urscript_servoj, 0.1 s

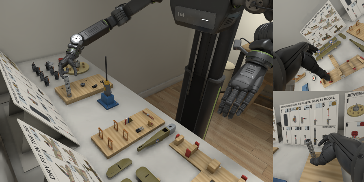R joints 16 53 -28 66 122 -35 -18, 539 -373 915, 15 73 -67, 98 -20 1, 31, tips 13 9 105, 13 69 105, 6 36 62, -8 33 55, -17 33 50. L joints -26 72 19 138 49 -69 43, 395 326 1077, 0 0 -100, -100 0 0, 81, tips 13 10 103, 18 -89 104, 3 -90 105, -11 -90 102, -24 -88 86. Torso joints 858. Base. Camera 884 454 1384, -59 -60 -54, -73 68 4
servoj([0.2787, 0.9305, -0.4968, 1.1593, 2.1324, -0.6076, -0.3161]) # right
rq_move(156) # right
set_thumb([0.013, 0.009, 0.105]) # right
set_index([0.013, 0.069, 0.105]) # right
set_middle([0.006, 0.036, 0.062]) # right
set_ring([-0.008, 0.033, 0.055]) # right
set_little([-0.017, 0.033, 0.050]) # right
servoj([-0.4595, 1.2520, 0.3373, 2.4094, 0.8489, -1.1967, 0.7529]) # left
rq_move(0) # left
set_thumb([0.013, 0.010, 0.103]) # left
set_index([0.018, -0.089, 0.104]) # left
set_middle([0.003, -0.090, 0.105]) # left
set_ring([-0.011, -0.090, 0.102]) # left
set_little([-0.024, -0.088, 0.086]) # left
set_torso([0.858])
set_base([0.000, 0.000, 0.0000])

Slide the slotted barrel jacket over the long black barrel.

servoj([0.3818, 0.8211, -0.5354, 1.0183, 2.0800, -0.6166, -0.3326]) # right
set_thumb([0.013, 0.008, 0.105]) # right
set_little([-0.018, 0.033, 0.050]) # right
servoj([-0.4637, 1.2481, 0.3426, 2.4113, 0.8489, -1.1986, 0.7500]) # left
set_base([0.000, 0.000, 0.0001])
